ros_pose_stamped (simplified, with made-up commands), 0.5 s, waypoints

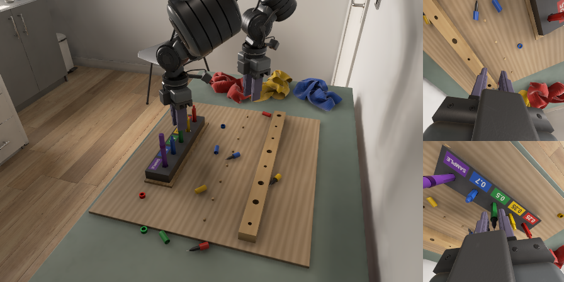R 62 -19 909, 1 0 -100, -73 69 -1, 24. L 245 122 960, 0 0 -100, -76 65 0, 28. Base. Camera 397 -755 1426, -25 77 -59, 95 30 -1
right_pose: {position: {x: 0.0620, y: -0.0191, z: 0.9092}, orientation: {x: -0.397, y: 0.918, z: -0.003, w: 0.002}}
right_gripper: {position: 0.0236}
left_pose: {position: {x: 0.2451, y: 0.1225, z: 0.9601}, orientation: {x: -0.419, y: 0.908, z: -0.001, w: 0.002}}
left_gripper: {position: 0.0278}
base: {forward: 0.0000, left: 0.0000, turn_left: 0.000}

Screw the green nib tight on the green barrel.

right_pose: {position: {x: 0.0611, y: -0.0191, z: 0.9092}, orientation: {x: -0.467, y: 0.884, z: -0.002, w: -0.001}}
right_gripper: {position: 0.0000}
left_pose: {position: {x: 0.2448, y: 0.1224, z: 0.9600}, orientation: {x: -0.419, y: 0.908, z: -0.001, w: 0.001}}
